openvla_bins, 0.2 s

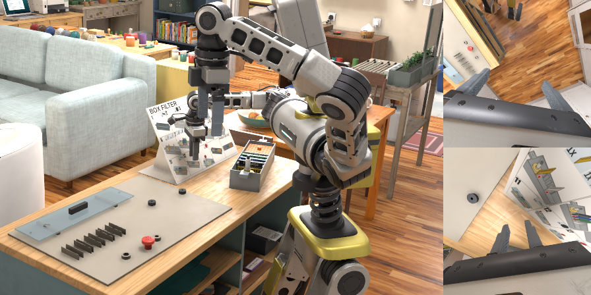R -102 28 2088, -5 93 35, -33 -35 88, 32. L -25 -55 1176, -5 93 35, 26 35 -90, 110. Base. Camera 878, 5 -93 -35

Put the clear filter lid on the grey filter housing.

128 128 128 128 128 128 75 128 128 128 128 128 128 255 128 128 150
